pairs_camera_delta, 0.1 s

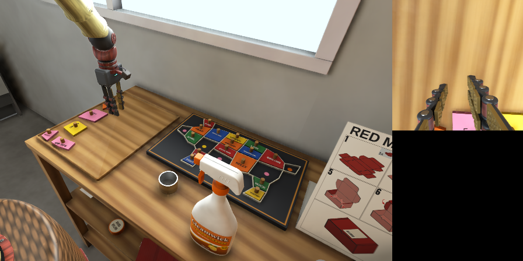R -324 -94 910, -5 77 63, -41 56 -72, 34. Base. Camera 1450, 6 -78 -63

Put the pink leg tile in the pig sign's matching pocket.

position x=-65 y=-8 z=+14 rotation rx=+0.2 ry=-1.5 rz=-0.6 | base forward=+0 left=+0 turn_left=+0.0
